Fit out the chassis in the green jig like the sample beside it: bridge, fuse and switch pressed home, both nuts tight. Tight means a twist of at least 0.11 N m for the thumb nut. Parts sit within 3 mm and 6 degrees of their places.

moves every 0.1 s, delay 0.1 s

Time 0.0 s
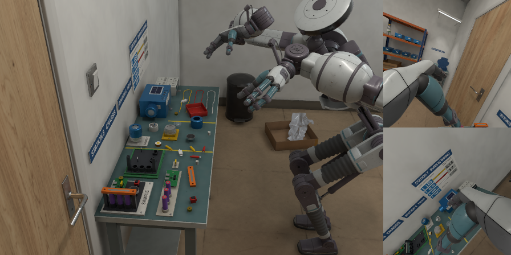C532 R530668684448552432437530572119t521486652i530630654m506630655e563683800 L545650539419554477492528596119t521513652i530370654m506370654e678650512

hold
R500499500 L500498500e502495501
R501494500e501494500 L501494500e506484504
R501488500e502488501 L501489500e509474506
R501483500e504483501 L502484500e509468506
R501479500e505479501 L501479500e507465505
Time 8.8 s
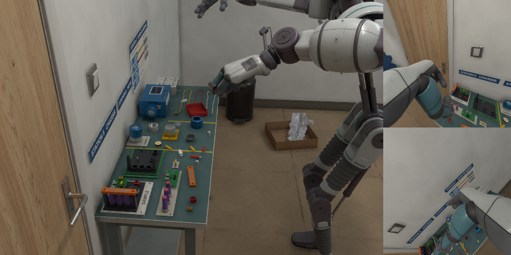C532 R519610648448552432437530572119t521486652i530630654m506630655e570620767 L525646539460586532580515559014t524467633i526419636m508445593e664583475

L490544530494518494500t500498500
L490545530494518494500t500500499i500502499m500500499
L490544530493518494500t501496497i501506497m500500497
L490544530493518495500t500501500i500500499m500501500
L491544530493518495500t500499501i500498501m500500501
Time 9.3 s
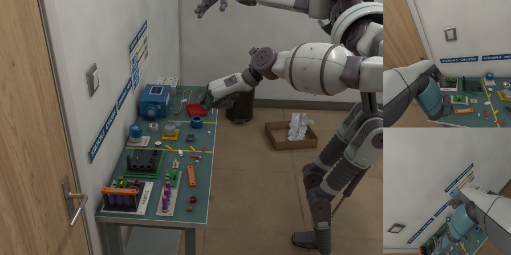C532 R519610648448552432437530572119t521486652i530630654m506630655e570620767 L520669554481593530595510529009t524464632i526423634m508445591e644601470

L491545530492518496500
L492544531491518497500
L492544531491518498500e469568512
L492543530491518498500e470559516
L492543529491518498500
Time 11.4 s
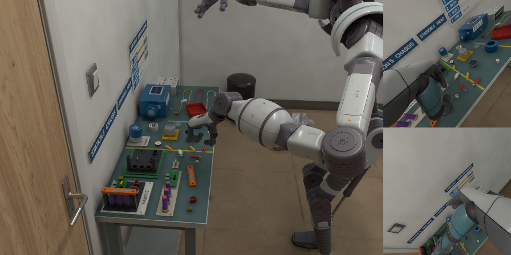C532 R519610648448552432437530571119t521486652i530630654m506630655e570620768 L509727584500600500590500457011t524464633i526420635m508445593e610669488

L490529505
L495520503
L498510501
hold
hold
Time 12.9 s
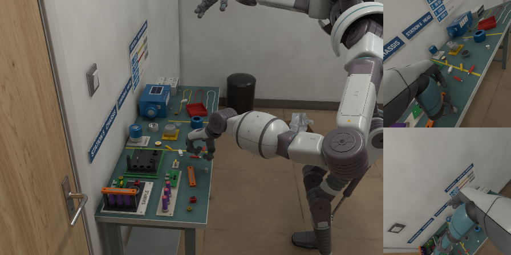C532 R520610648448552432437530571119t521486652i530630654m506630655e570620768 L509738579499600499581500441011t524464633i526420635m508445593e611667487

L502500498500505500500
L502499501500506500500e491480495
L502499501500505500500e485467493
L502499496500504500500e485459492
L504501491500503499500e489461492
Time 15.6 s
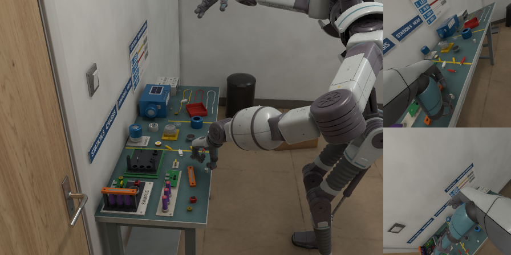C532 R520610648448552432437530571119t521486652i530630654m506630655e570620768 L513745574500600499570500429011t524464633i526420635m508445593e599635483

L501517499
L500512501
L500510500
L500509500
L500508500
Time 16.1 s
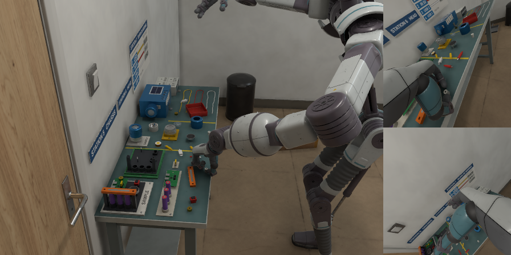C532 R519610648448552432437530571119t521486652i530630654m506630655e570620768 L513752574500600499570500429011t524464633i526420635m508445593e597638485

hold
L501506499i499499501
hold
Lt500501500i499498502
hold
L501504498i499498503
L502501497t500500501
L502500497i499497503
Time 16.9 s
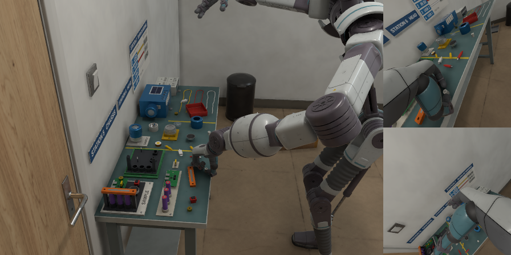C532 R520610648448552432437530571119t521486652i530630654m506630655e570621768 L513752574499600500570500429011t524464633i526420634m508445593e597639485

L501502498i499498503
L500504498
Lt500498500i500501501
L501504498500500499500t500495500i500505500
Li501505500
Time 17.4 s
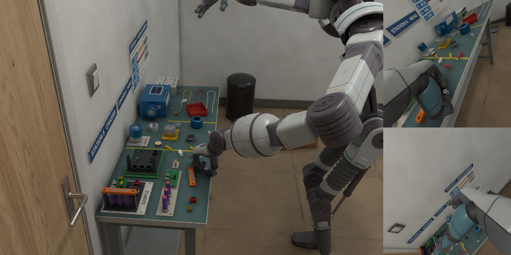C532 R520610648448552432437530571119t521486652i530630654m506630655e570620768 L513752574499600500570500428011t524464634i526419636m508445593e597639484

Li501505500
Lt500498500i500505501
Li500504501
Lt500498500i500504501
Lt500496500i500504501
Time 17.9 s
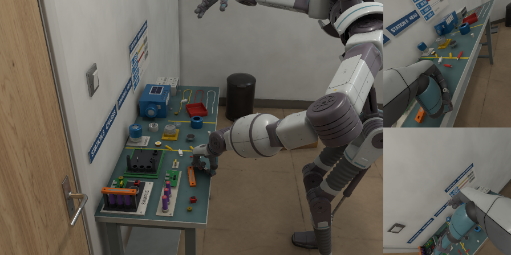C532 R519610648448552432437530571119t521486652i530630654m506630655e570620768 L513752573500600500570500429002t524459634i527426635m508445593e597638484

Lt500501499i500500501
Lt500499498i500501499m500500499
Lt500498498i500502499m500501496
hold
Lt500497500m500500496
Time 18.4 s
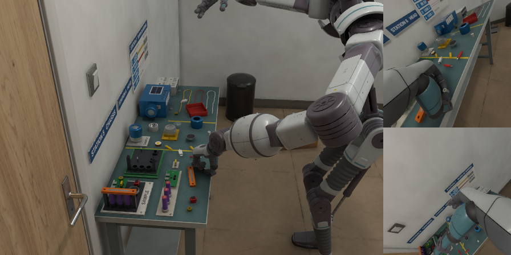C532 R519610648448552432437530571119t521486652i530630654m506630655e570621768 L513752573500600500570500429000t524458632i527429634m509446591e597639484

Lm500500496
Lm500500496
Lt501497499i501503500m500500496
L501501499m500500496
L501498499e499495500
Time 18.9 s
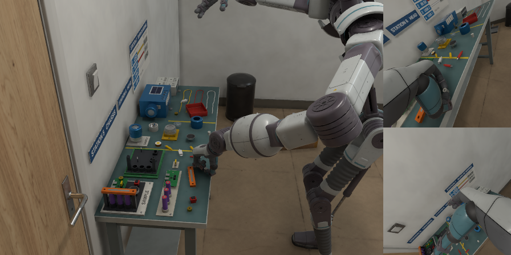C532 R520610648448552432437530571119t521486652i530630654m506630655e570620768 L513752573500600500570500429000t524457633i527429634m509446585e597638484

L500494499i500503499m500499497
L499489500
L495486501
L485481502500499500500
L472478504500497501500e485489507
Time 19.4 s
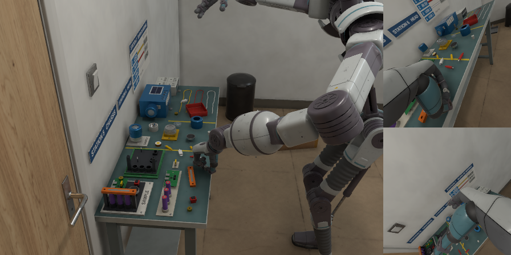C532 R519610648448552432437530571119t521486652i530630654m506630655e570620768 L513749573500600500570500429000t524457633i527429635m509445581e597636484

L459479506500496501500e472482514
L454482507500497500500e464475520
L457486507500497500500e463472523
L463488505e465466525
L469492505500498501500e462457531
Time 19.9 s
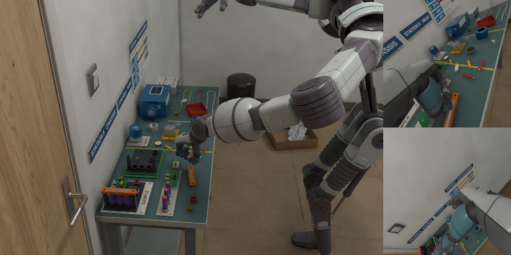C532 R519610648448552432437530572119t521486652i530630654m506630655e570620767 L494739576499600500573501432000t524457633i527429635m509445581e584627491

L473492502500498501500e461450536
L481495500e470458532
L489497499499499500500e484478518
Le495491507
hold
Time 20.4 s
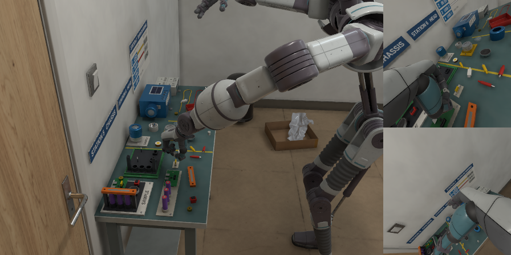C532 R519610648448552432437530571119t521486652i530630654m506630655e570620767 L483736577499600501575502434000t524457633i527429635m509445581e569608505

L501500499
hold
hold
hold
hold
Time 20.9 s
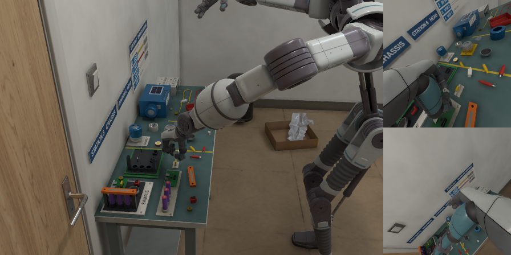C532 R519610648448552432437530571119t521486652i530630654m506630655e570620768 L483736577499600500575501434000t524457633i527429635m509445581e569607505

L500500500
L498499500500497500500e500500500
L493498501500494501500e499504500
L484497503501491501500e500512498
L475495504501487501500e501523496
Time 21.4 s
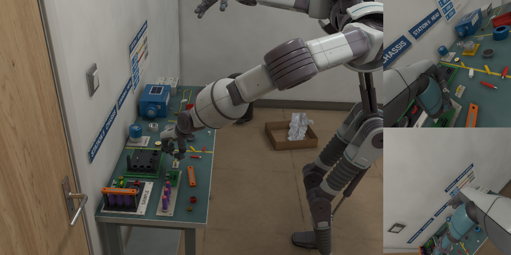C532 R519610648448552432437530571119t521486652i530630654m506630655e570620768 L482736577499600500577501436000t524457633i527429635m509445581e568608505

L466492505501484501500e500531497
L460491505500482501500e496533502
L457493505500481501500e490528510
L455494505500480502500e484519518
L455496506500481502500
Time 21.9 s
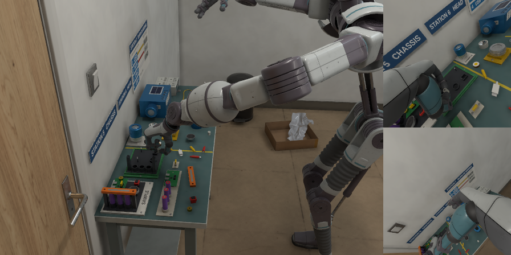C532 R519610648448552432437530572119t521486652i530630654m506630655e570621767 L465732579498600501592502460000t524457633i527429635m509445581e566620507

L458499506500481502500
L464505506500483502500
L472511504500485502500
L483516502499490502500
L493517501
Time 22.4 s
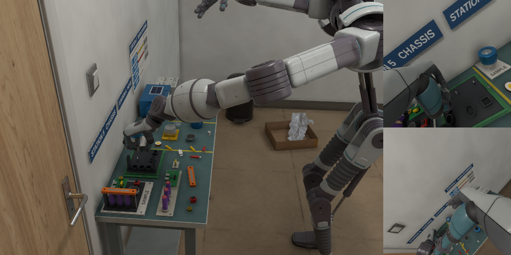C532 R519610648448552432437530572119t521486652i530630654m506630655e570620767 L446733582496600501599504490000t524457633i527429635m509445580e557627519

L499512500499498501500
hold
hold
Li501504498
hold
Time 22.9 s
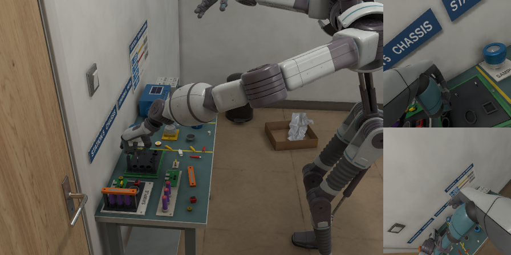C532 R519610648448552432437530571119t521486652i530630654m506630655e570620767 L444737582495600500600505495000t524457633i527429635m509445580e555631521

L500503503
L501508510501500500500
L502512512
L502511507
L500508501500500501500
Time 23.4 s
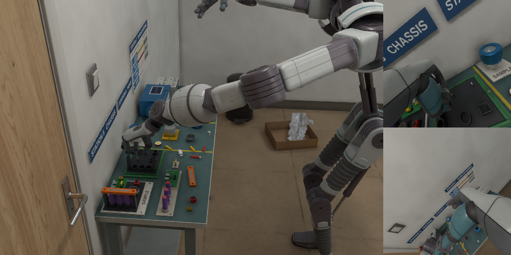C532 R519610648448552432437530571119t521486652i530630654m506630655e570621767 L444740585495600500600505495000t524457633i527430635m509445580e554633523

L500505499
L501505500
L500504500
L500504500
hold
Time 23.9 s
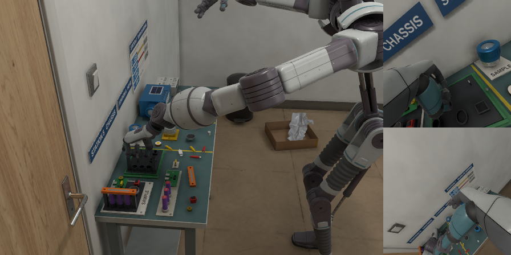C532 R519610648448552432437530571119t521486652i530630654m506630655e570621767 L444743585494600500600506495000t524457633i527430635m509445580e554635523

hold
hold
hold
L500506500
L500511500
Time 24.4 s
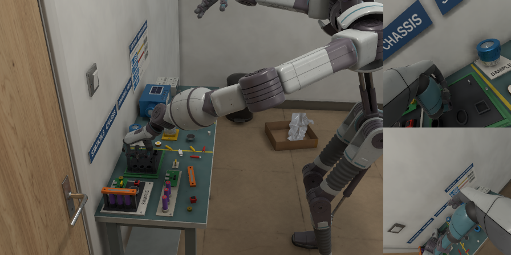C532 R519610648448552432437530571119t521486652i530630654m506630655e570621767 L444744585494600500600506495000t524457633i528430635m509445580e554635524

L500514500
L500511501
L500509500
L500505500t500498500i500503499
L500502500t500499500i500501500
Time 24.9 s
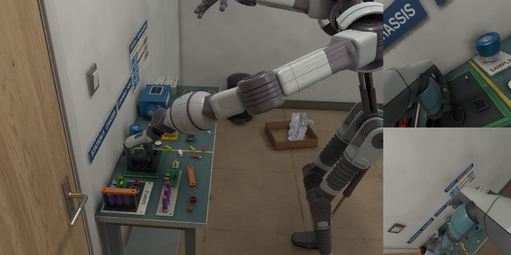C532 R519610648448552432437530571119t521486652i530630654m506630655e570621767 L444749585494600500600506495000t524457633i528430635m509445581e554638525

Lt500501500i500499500
hold
Lt500501500i500499499
Lt500502500
Lt501504500i500497499
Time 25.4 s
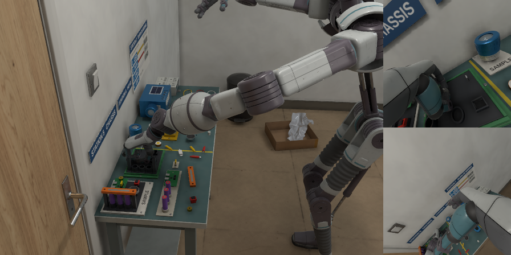C532 R519610648448552432437530571119t521486652i530630654m506630655e570621767 L444749585494600500600506495001t524458633i527428635m509445580e554639525

Lt500507500i499493500m500501504
Lt500507501i499494501m500500507
Lm500501509
Lt500504501m500500507
Lm500500505
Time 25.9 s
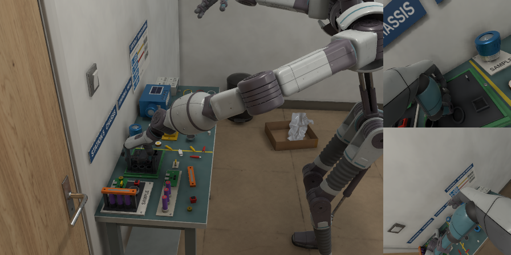C532 R519610648448552432437530571119t521486652i530630654m506630655e570621767 L444749585494600500600506495010t524464633i526421635m509446587e554639525

hold
hold
L501494501t501502501m500500501e500493499
L502485501t501503501i500498500
L508472502500501500500
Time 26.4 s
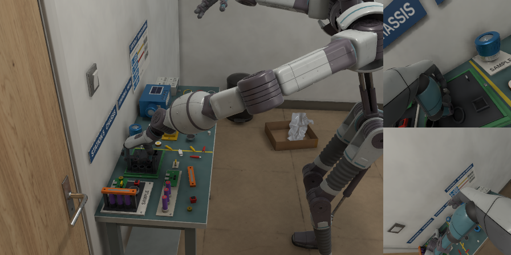C532 R519610648448552432437530571119t521486652i530630654m506630655e570621768 L444749585495600500600505495011t524465633i526421635m509446592e554638525

L517465503500502499500t500499500
L528462507500502499500t500497500
L536464509500503499500
L542467510500503498500
L544468510500503498500
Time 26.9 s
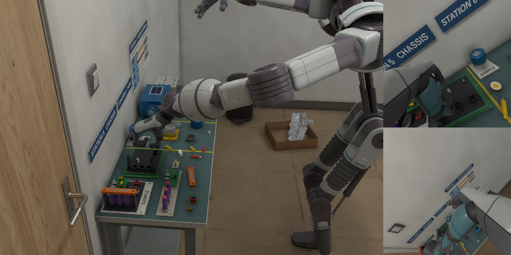C532 R519610648448552432437530571119t521486652i530630654m506630655e570621768 L454733588495600500600505492012t524465634i526419635m509446593e559628516

L546470511500503498500e518481478
L547473512500503498500e518482479
L548474512500503498500e517485482
L548477512500504497500
L546481511500504497500
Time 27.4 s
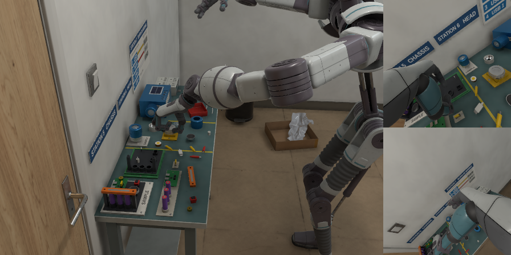C532 R519610648448552432437530571119t521486652i530630654m506630655e570621768 L480717594496600500599504486011t524464634i526419635m509446593e569620504

L541488510500503498500
L531498508499502498500
L519505505500502498500
L508507503
hold
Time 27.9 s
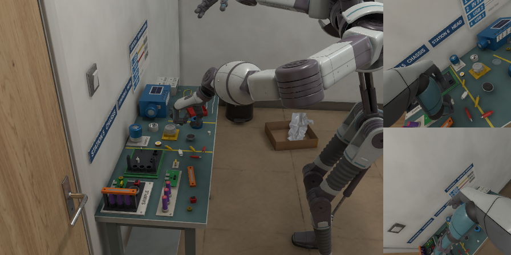C532 R520610648448552432437530571119t521486652i530630654m506630655e570620768 L495713598498600500598502482011t524464634i526419635m509446593e574618499

hold
hold
hold
L501500500
L502501502501499499500
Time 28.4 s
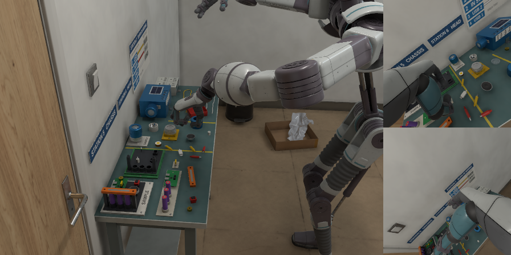C532 R519610648448552432437530571119t521486652i530630654m506630655e570620768 L496714599499600501598501481011t524464634i526419635m509446593e575619499

L503501505503498498500e499497500
L505502509506497497500e498499502
L508502512508496495500e499501501
L511502516511494493500e500503500
L513503520514492491500e499504501
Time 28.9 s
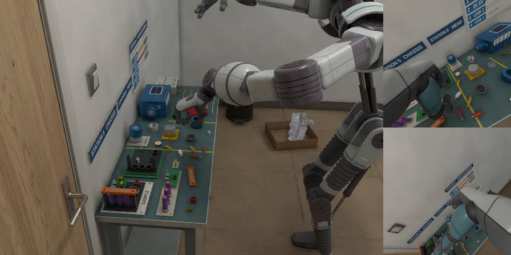C532 R519610648448552432437530571119t521486652i530630654m506630655e570620767 L498714602503600508599498485011t524464634i526419635m509446593e574619499

L515502523516490490500e499505501
L517501526518489488500e499505501
L519499529520487486500e500506500
L519497532522486484500e499507501
L520494534523484482500e499508501
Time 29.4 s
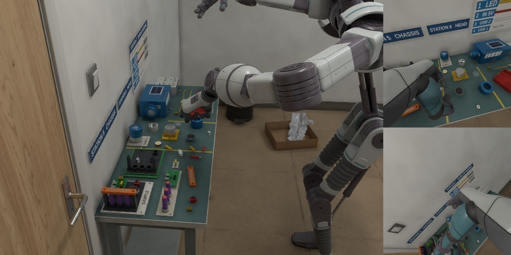C532 R519610648448552432437530571119t521486652i530630654m506630655e570621767 L507715617519589541598479502011t524464634i526419635m509446593e574621499

L519491535524482479500e499508501
L519487535525480477500e500508501
L517485534526478474500e500509501
L515483533527477472500e500510500
L512481532527476470500e500511500
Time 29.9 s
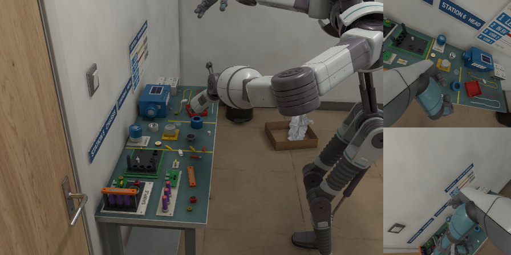C532 R519610648448552432437530571119t521486652i530630654m506630655e570620768 L517707637525553581578439515011t524464634i526419635m509446593e573625500

L508477530527475467500e500511501
L505476527527474465500e500511501
L502477524527473462500e500512501
L499478520527473460500e501513501
L495478516527473458500
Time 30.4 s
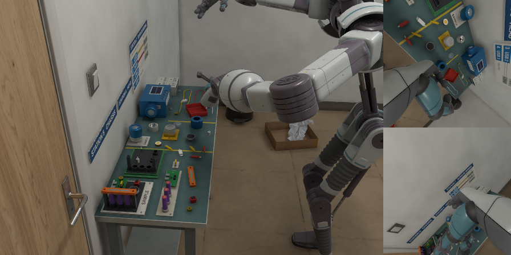C532 R519610648448552432437530571119t521486652i530630654m506630655e570621767 L519693652498500600523403500011t524464634i526419635m509446593e573631501

L492482512526473457500
L491487509526473455500
L489489506526474454500
L489494502526475453500
L489498499525475453500
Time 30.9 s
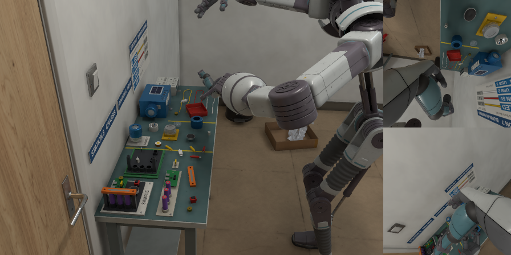C532 R519610648448552432437530571119t521486652i530630654m506630655e570620768 L511685656442480579461422452011t524464634i526419635m509446593e573636502

L489502497525475453500e502513501
L491506497525476453500e502515501
L492511495525477453500e503517501
L494512494525477455500e503515500
L496513493524478456500e504514500
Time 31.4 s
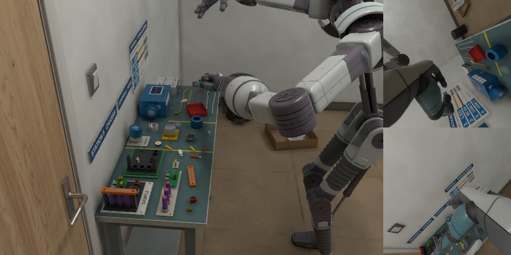C532 R519610648448552432437530571119t521486652i530630654m506630655e570621768 L505689652412517544455494411011t524464634i526419635m509446593e574643502

L499517494523478457500e504514501
L500517493523478459500e504513501
L502518494522478461500e504513501
L504520494520479463500e504513500
L505518494519480465500e503511501
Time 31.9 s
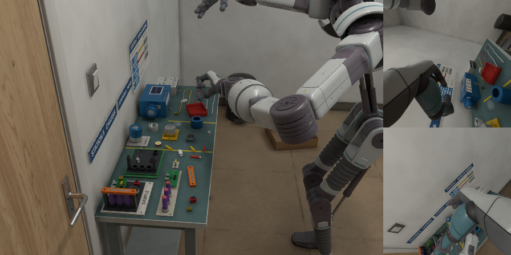C532 R519610648448552432437530571119t521486652i530630654m506630655e570621768 L505699648428564528508548412011t524464634i526419635m509446593e575649503

L506518494518480467500e503510500
L507518494516481470500e503509501
L507516495514482473500e503508501
L508515495513483475500e503508501
L509515496512484477500e502508501
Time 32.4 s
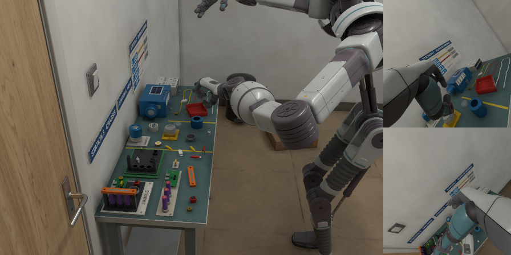C532 R519610648448552432437530571119t521486652i530630654m506630655e570620768 L510709645460586532561551440011t524464634i526419635m509446593e577653503

L508513496510485479500e502506501
L507510497508487482500e501505501
L507509497507488484500e501504501
L507510498506490487500e501505501
L504506498505492490500
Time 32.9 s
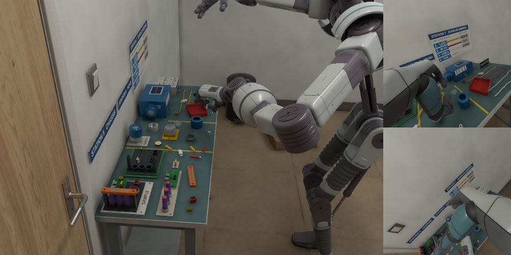C532 R519610648448552432437530571119t521486652i530630654m506630655e570621768 L515716644481590540588534466011t524464634i526419635m509446593e578657503

L503505498503494493500
L502504498502496495500
L502502500501498497500
hold
hold
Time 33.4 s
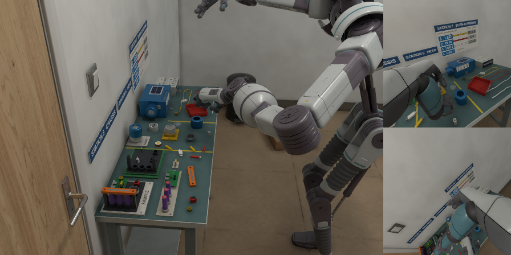C532 R519610648448552432437530571119t521486652i530630654m506630655e570620768 L516717643487589543593527474011t524464634i526419635m509446593e579658503

hold
L500503500497500499500
L500507500494499498500
L501514501489499497500
L503522502486498496500e480498519
L503529502483498495500e476500525
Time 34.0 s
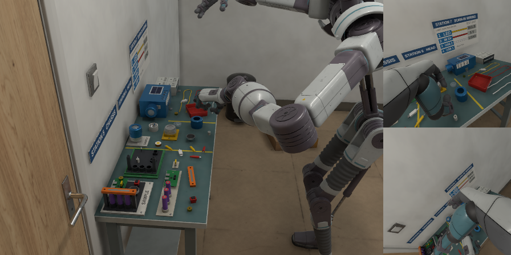C532 R519610648448552432437530571119t521486652i530630654m506630655e570620767 L517720643489592536594522473011t524464634i526419635m509446593e576658506

L504533501481498495500e475503529
L503533501481498495500e476505531
L503529501483498495500e478505530
L502521501487498496500e483503524
L502514501491499497500e488502517
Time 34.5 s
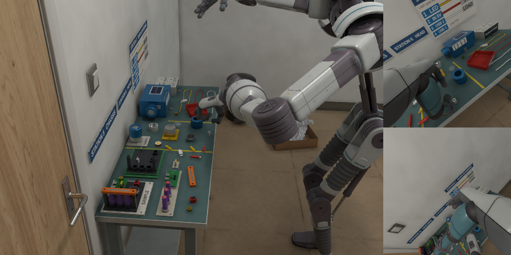C532 R519610648448552432437530571119t521486652i530630654m506630655e570620767 L518736642497600508596505473011t524464634i526419635m509446593e564659519

Le494500509
L501502500
hold
hold
hold
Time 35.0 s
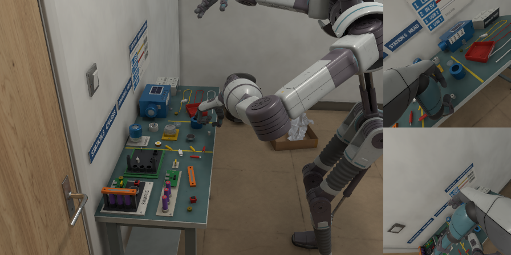C532 R519610648448552432437530571119t521486652i530630654m506630655e570621767 L519740642499600500596501473011t524464634i526419635m509446593e561660524

L499505500
L499511500500499500500
L499517500
L499519500
L499518500e501507503
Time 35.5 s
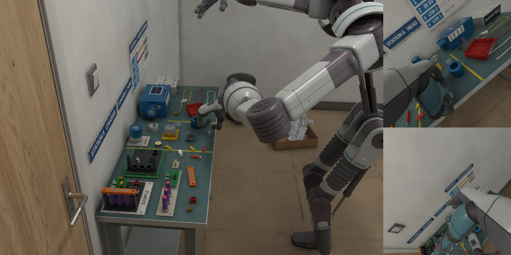C532 R519610648448552432437530571119t521486652i530630654m506630655e570621768 L519745642499600500597501474011t524464634i526419635m509446593e562662524

L500516500e501505503
L500512500
L500510500
L500509500
L500508500
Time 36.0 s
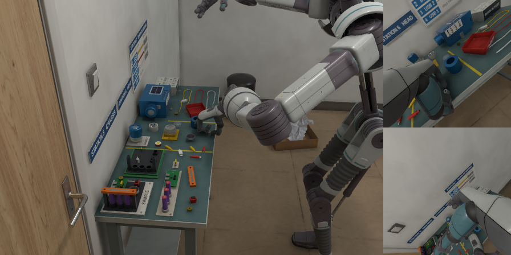C532 R519610648448552432437530571119t521486652i530630654m506630655e570620768 L519752642499600500597500474011t524464634i526419635m509446593e562665526

hold
L500504499t500500499
Lt500497498i500504499m500500498
Lt501493497i501508498m500501496
Lt501491497i501509497
